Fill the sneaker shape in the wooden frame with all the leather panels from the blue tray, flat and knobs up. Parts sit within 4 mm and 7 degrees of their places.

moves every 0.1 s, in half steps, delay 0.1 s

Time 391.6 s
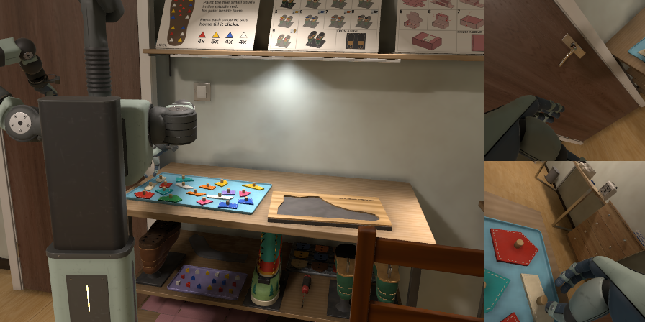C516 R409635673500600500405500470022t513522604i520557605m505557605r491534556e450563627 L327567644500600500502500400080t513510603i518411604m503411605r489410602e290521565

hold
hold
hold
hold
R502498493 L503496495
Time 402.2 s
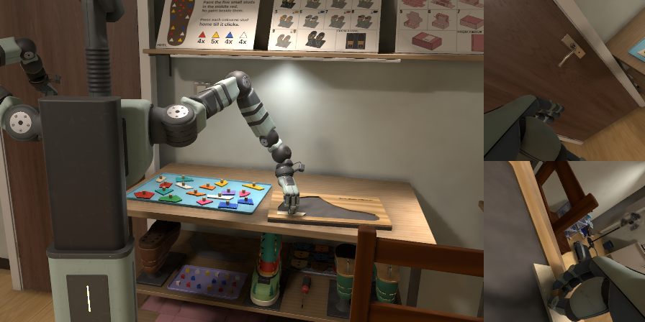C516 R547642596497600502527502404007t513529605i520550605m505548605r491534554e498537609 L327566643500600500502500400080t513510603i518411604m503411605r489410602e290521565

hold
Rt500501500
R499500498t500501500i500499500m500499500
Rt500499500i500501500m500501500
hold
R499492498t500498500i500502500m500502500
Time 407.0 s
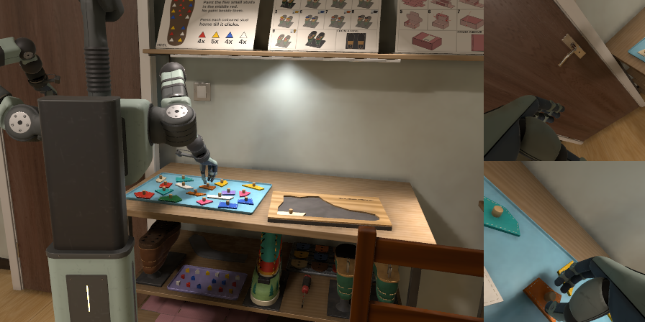C516 R468641673500600500553500585022t513522605i520556605m505557605r491534555e444532619 L327566643500600500502500400080t513510603i518411604m503411605r489410602e290521564

R503516497
R502506499
hold
hold
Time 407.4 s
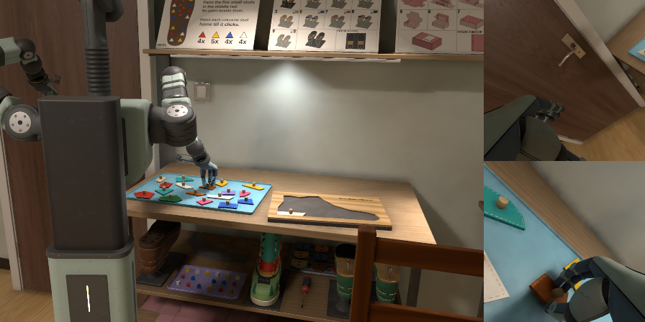C516 R468645673500600500553500585022t513522605i520556605m505557605r491534555e444535621 L327566643500600500502500400080t513510603i518411604m503411605r489410602e290521564

Rt500503500i499499501m500498500
Rt500506500i499496501m500495500
Rt500506500i500495500m500495500
Rt500506500i500493500m500494500
Rt500506500i500493500m500494500
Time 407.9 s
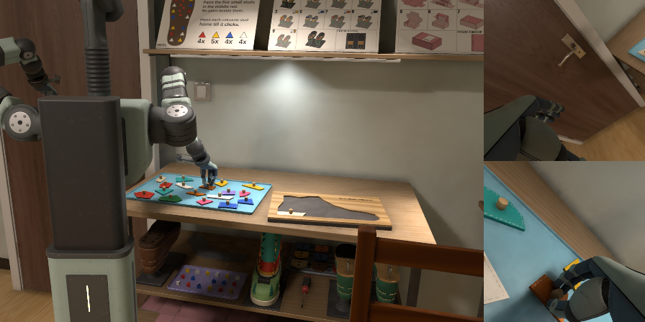C516 R468645673500600500553500585016t513526605i520555606m505554606r491534555e444535621 L327566643500600500502500400080t513510603i518411604m503411605r489410602e290521564

Rt500505500i500494500m500494500
Rt500501499i500495499m500494499
Rt500504499m500499499
R501500498r500500499
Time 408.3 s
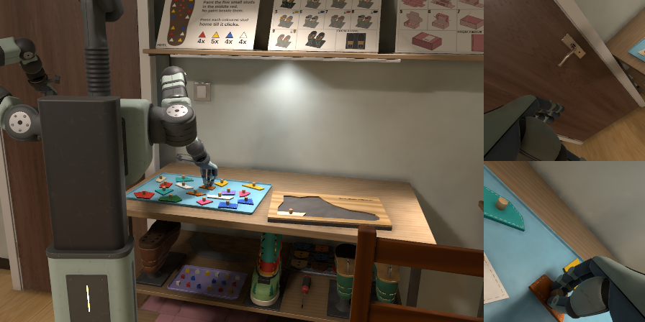C516 R468645673500600500553500585007t513528605i521548606m505547606r491534555e444535621 L327566643500600500502500400080t513510603i518411604m503411605r489410602e290521564

R501494498
R501486498
R502474499
R502470499
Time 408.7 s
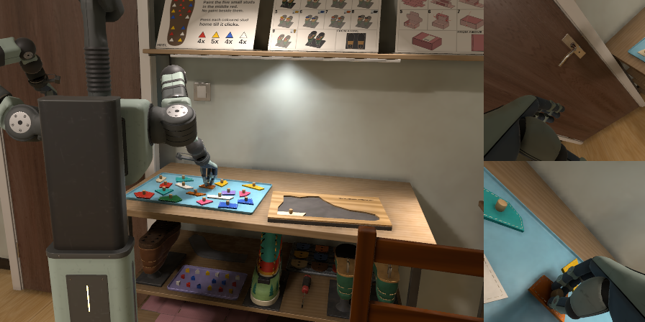C516 R468643673500600500553500585007t512529605i521548606m505549606r491534554e444533620 L327566643500600500502500400080t513510603i518411604m503411605r489410602e290521564

R501480498
R501492498
hold
Rt502505498m500498499r500500499
R502498499
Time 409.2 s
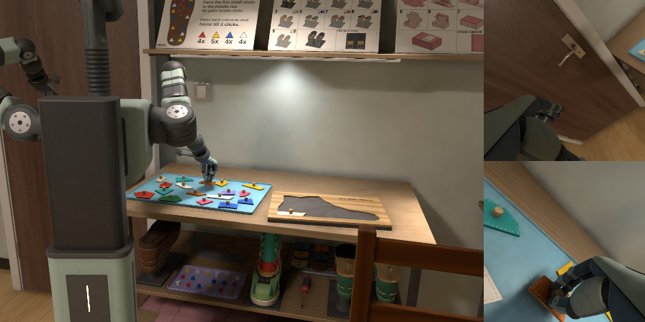C516 R468639673500600500553500585007t512529605i521548606m505549606r491534554e444530619 L327566643500600500502500400080t513510603i518411604m503411605r489410602e290521564

R501490498
R503482497
R507472496500502500500
R515466493500504500500
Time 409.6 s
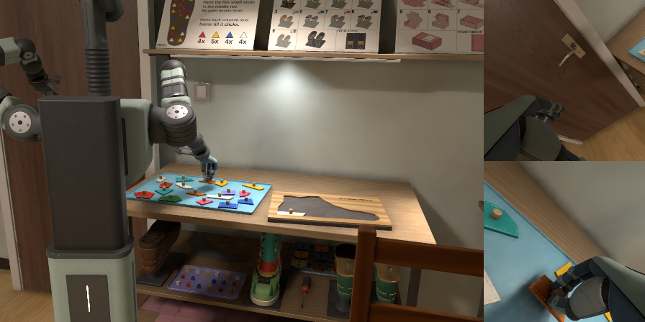C516 R468637673500600500553500585006t513530605i521548606m505549605r491534553e444529618 L327566643500600500502500400080t513510603i518411604m503411605r489410602e290521564

R535472485500508500500
R558482478502514499500
R583490470502520499500
R602496463502524499500
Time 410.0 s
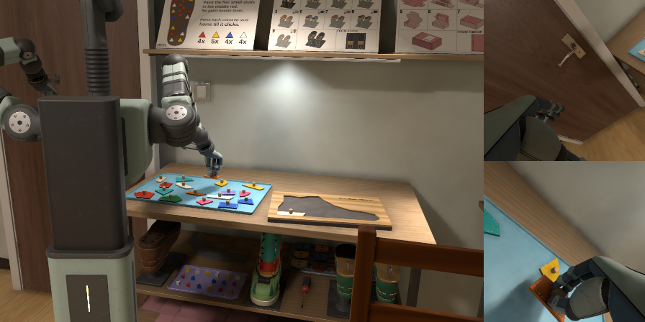C516 R475632670501600501558499581006t513530605i521548606m505549605r491534553e447524616 L327566643500600500502500400080t513510603i518411604m503411605r489410602e290521564

R611500458502528499500
R616500456502530499500
R618500456503530497500
R618500456503528497500
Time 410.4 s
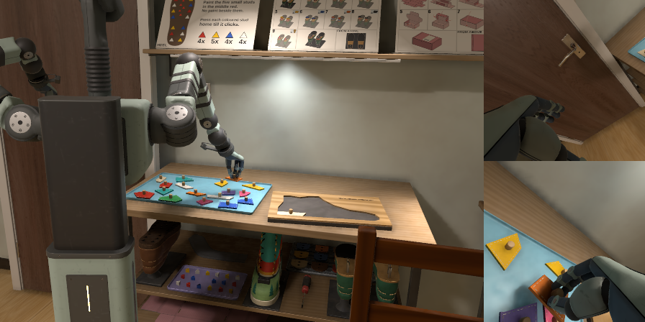C516 R496631663501600501572498570006t513530605i521548606m505549605r491534553e459523616 L327566643500600500502500400080t513510603i518411604m503411605r489410602e290521565

R618498456502528499500
R618500454502530499500
R616500456504530499500e558518493
R616500456504530499500
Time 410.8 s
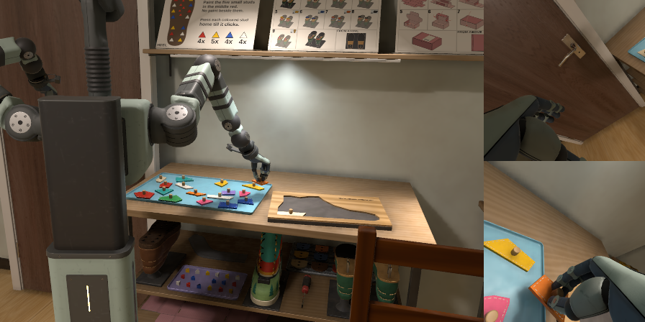C516 R525632652503600503587496550006t513530605i521548606m505549605r491534553e474524614 L327566643500600500502500400080t513510603i518411604m503411605r489410602e290521565

R616498456504528499500
R616498456504528499500
R614500457504528499500
R609502458504528499500
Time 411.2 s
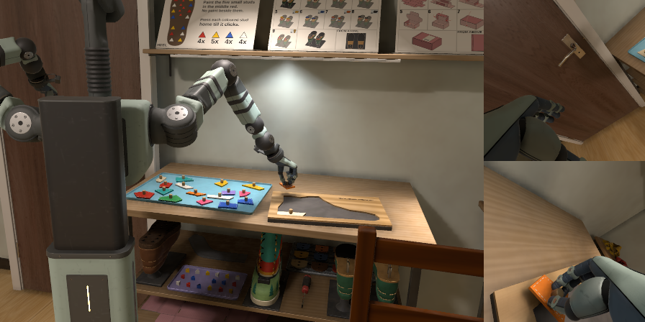C516 R551632642504600505595494530006t513530605i521548606m505549605r491534553e488529611 L327566643500600500502500400080t513510603i518411604m503411605r489410602e290521564

R593510463502524499500
R577516470502520499500
R550524480501512498500
R526526490501506498500
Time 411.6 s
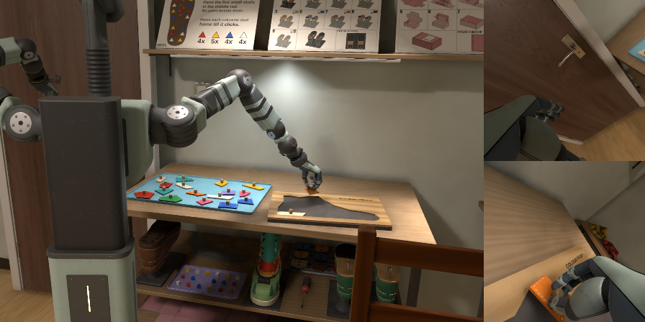C516 R572634635505600506599494512006t513530605i521548606m505549605r491534553e500537607 L327566643500600500502500400080t513510603i518411604m503411605r489410602e290521564

R509520495
R501512498
R498506499
hold
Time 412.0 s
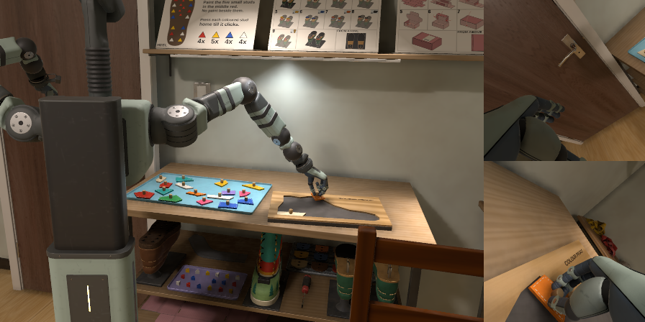C516 R576639633506600506599493509006t513530605i521548606m505549605r491534553e503542607 L327566643500600500502500400080t513510603i518411604m503411605r489410602e290521565

hold
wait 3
R496496499
hold
hold
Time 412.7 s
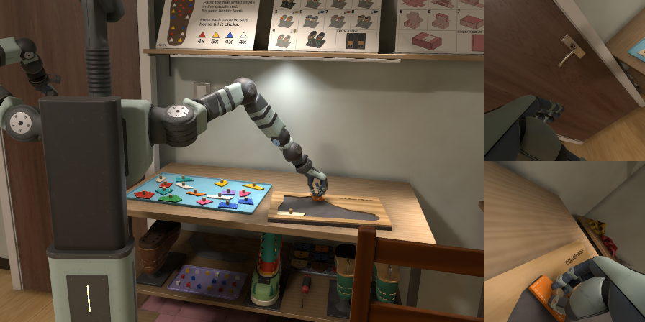C516 R575639633506600506599493509006t513530605i521548606m505549605r491534553e503542607 L327566643500600500502500400080t513510603i518411604m503411605r489410602e290521565

hold
R503498497501496502500
R505500496501492502500
R505502496500492500500
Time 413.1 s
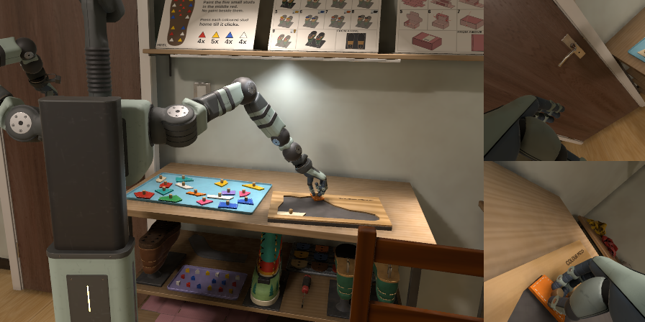C516 R575639633506600506599494510006t513530605i521548606m505549605r491534553e503542607 L327566643500600500502500400080t513510603i518411604m503411605r489410602e290521565

R503504497
R501506498500498500500
R499506498
R499504498
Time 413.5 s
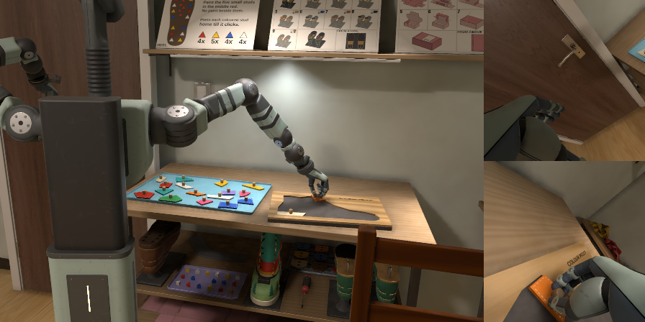C516 R576640633505600506599494514006t513530605i521548606m505549605r491534553e504543606 L327566643500600500502500400080t513510603i518411604m503411605r489410602e290521565

R500504500
R502502499
R502500499
hold
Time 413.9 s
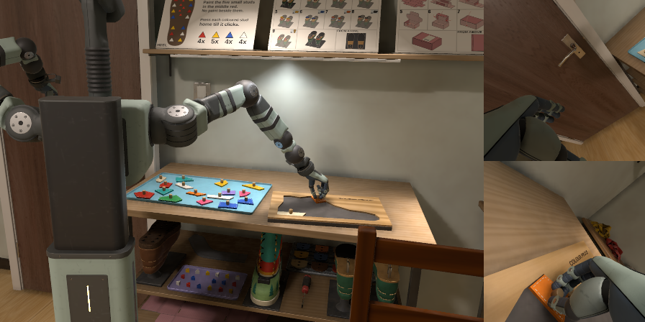C516 R577641633505600506599494514006t513530605i521548606m505549605r491534553e504544606 L327566643500600500502500400080t513510603i518411604m503411605r489410602e290521565

Ri499497499
R499498498
hold
Rt500503500m500499500
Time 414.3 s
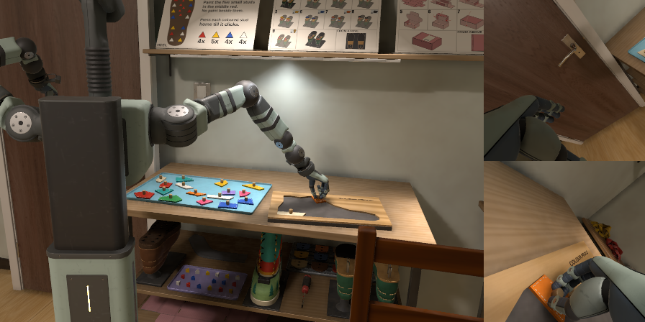C516 R577642633505600506599494514006t513530605i521548606m505549605r491534553e505544606 L327566643500600500502500400080t513510603i518411604m503411605r489410602e290521565

R499500498t500501500i500499500
Rt500500499i500501500m500501500
R499500498t500500499
Rt500499500i500501500m500502500
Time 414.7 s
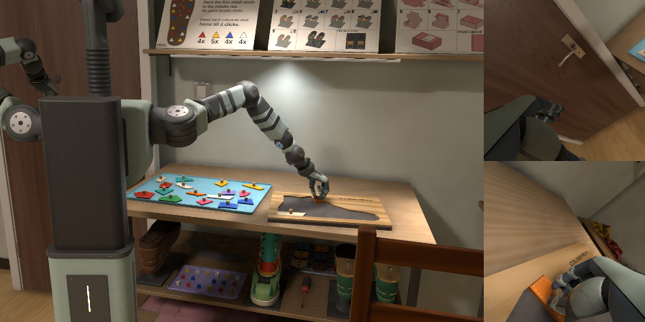C516 R577642633505600506599494514008t513529605i521549606m505549606r491534553e505545606 L327566643500600500502500400080t513510603i518411604m503411605r489410602e290521565

R499492498t500499500i500501500
R498482499t500496500i500503500m500503500
R494472502500498500500t500494500i500508500m500506500r500500501
R485466505500496500500i499507499m500506500
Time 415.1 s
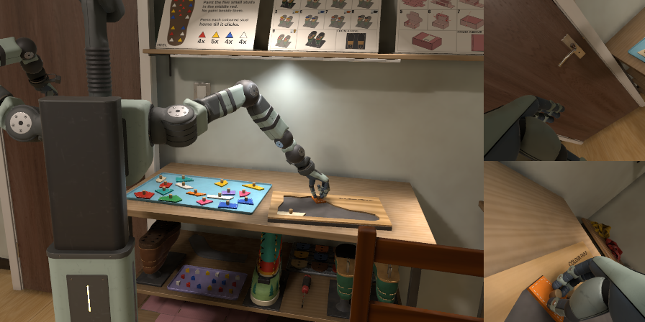C516 R577640633505600506599494514011t513527605i521551606m505551605r491534553e504543606 L327566643500600500502500400080t513510603i518411604m503411605r489410602e290521565

R464470513500490500500r500500502
R442480524500484500500i499501499
R419490537498478499500
R403496544498472499500
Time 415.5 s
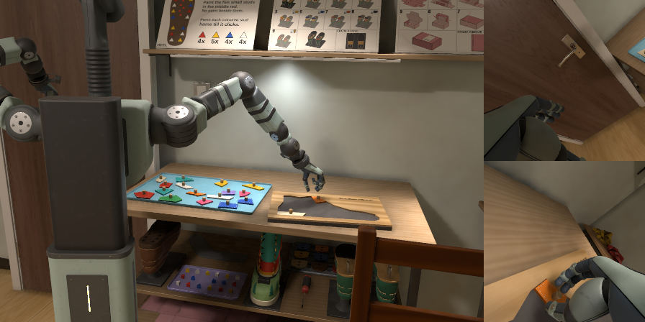C516 R570635637505600507597494521022t513522605i520557605m505557606r491534555e500536607 L327566643500600500502500400080t513510603i518411604m503411605r489410602e290521565

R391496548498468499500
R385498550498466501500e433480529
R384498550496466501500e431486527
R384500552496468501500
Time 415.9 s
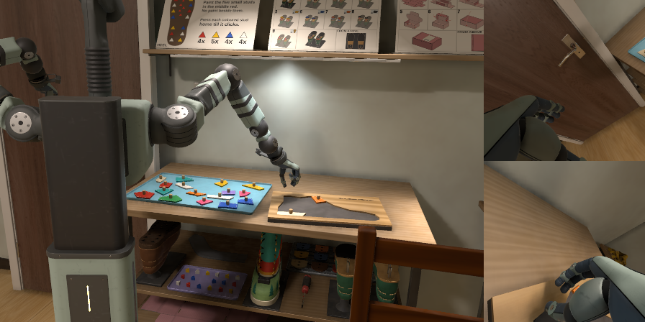C516 R547634648504600506590494543022t513522605i520557605m505557606r491534555e487531613 L327566643500600500502500400080t513510603i518411604m503411605r489410602e290521565

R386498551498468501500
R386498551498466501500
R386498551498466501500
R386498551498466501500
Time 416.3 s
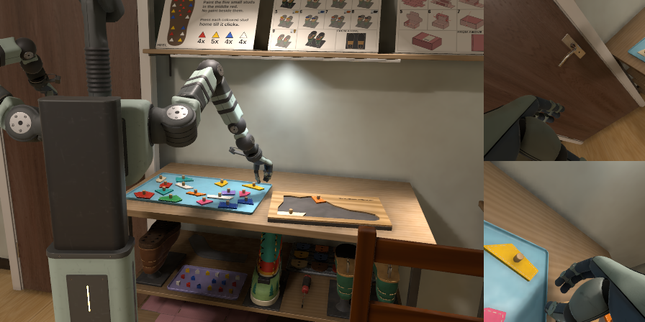C516 R521634660503600504576495565022t513522605i520557605m505557606r491534555e473528617 L327566643500600500502500400080t513510603i518411604m503411605r489410602e290521565

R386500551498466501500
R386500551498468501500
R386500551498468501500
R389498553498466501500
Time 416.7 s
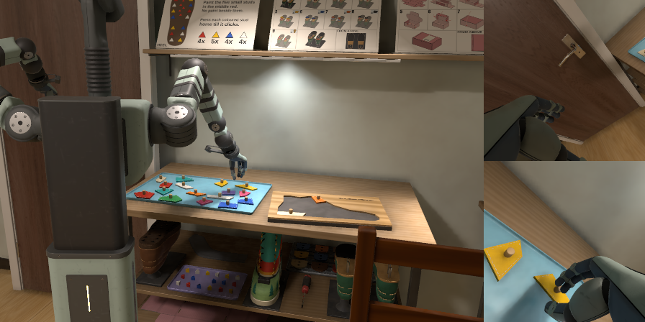C516 R496634672502600503558496582022t513522605i520557605m505557606r491534555e460528618 L327566643500600500502500400080t513510603i518411604m503411605r489410602e290521564

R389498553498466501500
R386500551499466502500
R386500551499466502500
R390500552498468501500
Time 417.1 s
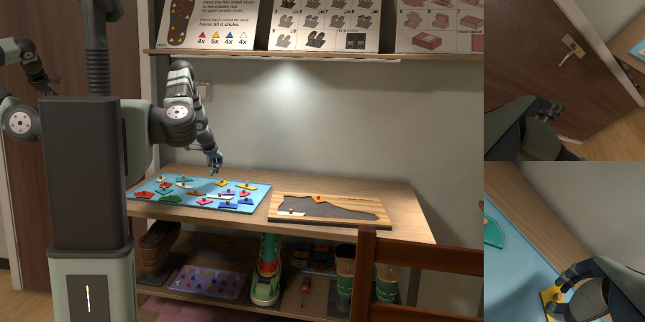C516 R471634684501600502535498594022t513522605i520557605m505557606r491534555e449530619 L327566643500600500502500400080t513510603i518411604m503411605r489410602e290521564

R396500549498470501500
R405502544499472502500
R424508533499476502500
R446514523501482502500
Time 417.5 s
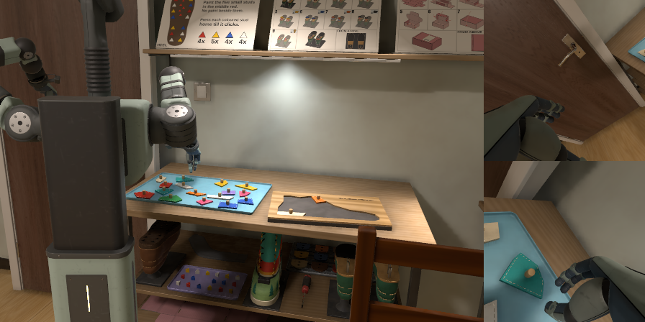C516 R447635695501600500512500599022t513522605i520557605m505557606r491534555e442536620 L327566643500600500502500400080t513510603i518411604m503411605r489410602e290521564

R471512513
R489508505500496500500e506516506
R498502501e510508505
hold
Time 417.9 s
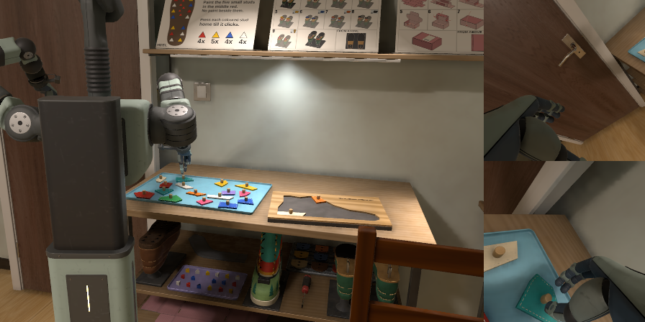C516 R439638698500600500504500600022t513522605i520557605m505557606r491534555e441540622 L327566643500600500502500400080t513510603i518411604m503411605r489410602e290521564

hold
hold
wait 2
R505500496
hold
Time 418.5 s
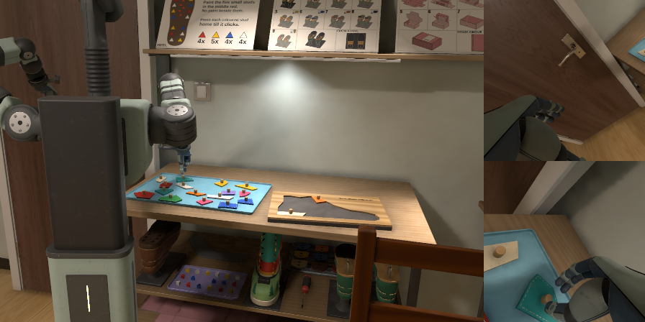C516 R439638699500600500503500600022t513522605i520557605m505557606r491534555e441540622 L327566643500600500502500400080t513510603i518411604m503411605r489410602e290521564

hold
hold
R502506499
R503514497
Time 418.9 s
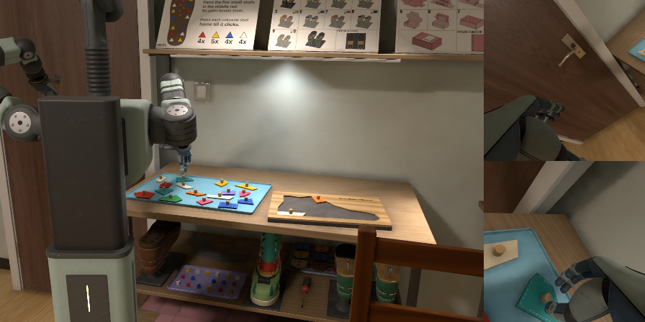C516 R439638698500600500504500600022t513522605i520557605m505557606r491534555e442540622 L327566643500600500502500400080t513510603i518411604m503411605r489410602e290521564

R503522497
R503526497
R501522498
R501514498
